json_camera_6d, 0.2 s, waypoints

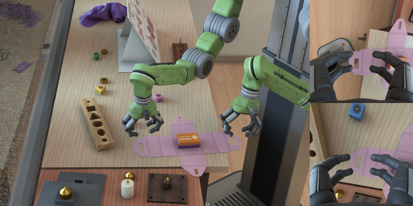R -45 101 1827, -3 74 67, 95 -19 26, 43, tips 18 -31 134, 18 28 130, -18 28 129, -18 -28 129. L 289 109 1804, -19 90 40, -97 -10 -24, 43, tips 18 31 133, 18 -28 129, -18 -28 129, -18 28 129. Base. Camera 1175, 3 -82 -57
{"right": {"position": [-0.045, 0.101, 1.827], "rotation": [-0.320, -0.641, 0.698, 0.947, -0.191, 0.259], "gripper": 0.043, "thumb": [0.018, -0.031, 0.134], "index": [0.018, 0.028, 0.130], "middle": [-0.018, 0.028, 0.129], "ring": [-0.018, -0.028, 0.129]}, "left": {"position": [0.289, 0.109, 1.804], "rotation": [0.171, 0.434, -0.885, -0.966, -0.104, -0.237], "gripper": 0.043, "thumb": [0.018, 0.031, 0.133], "index": [0.018, -0.028, 0.129], "middle": [-0.018, -0.028, 0.129], "ring": [-0.018, 0.028, 0.129]}, "base": [0.000, 0.000, 0.000]}

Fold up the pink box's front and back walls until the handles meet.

{"right": {"position": [-0.056, 0.118, 1.839], "rotation": [-0.185, -0.666, 0.722, 0.983, -0.128, 0.134], "gripper": 0.048, "thumb": [0.018, -0.032, 0.131], "index": [0.018, 0.032, 0.131], "middle": [-0.018, 0.032, 0.130], "ring": [-0.018, -0.032, 0.130]}, "left": {"position": [0.297, 0.123, 1.835], "rotation": [0.168, 0.443, -0.880, -0.969, -0.092, -0.231], "gripper": 0.048, "thumb": [0.018, 0.032, 0.131], "index": [0.018, -0.032, 0.131], "middle": [-0.018, -0.032, 0.131], "ring": [-0.018, 0.032, 0.131]}, "base": [0.000, 0.000, 0.000]}
